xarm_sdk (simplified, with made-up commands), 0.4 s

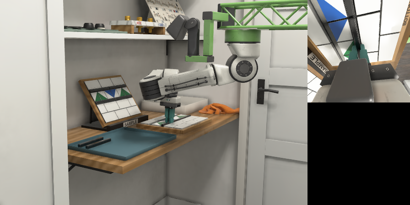R 762 -135 41, 4 2 -100, -100 -7 -4, 13. Base. Camera -281 1457 438, 58 -80 -16, -81 -58 1
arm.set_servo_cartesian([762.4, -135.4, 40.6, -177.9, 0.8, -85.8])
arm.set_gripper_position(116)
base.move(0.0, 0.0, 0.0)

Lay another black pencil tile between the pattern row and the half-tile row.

arm.set_servo_cartesian([763.8, -134.6, 38.2, -179.9, 0.1, -85.8])
arm.set_gripper_position(207)
base.move(0.0, -0.1, 0.0)
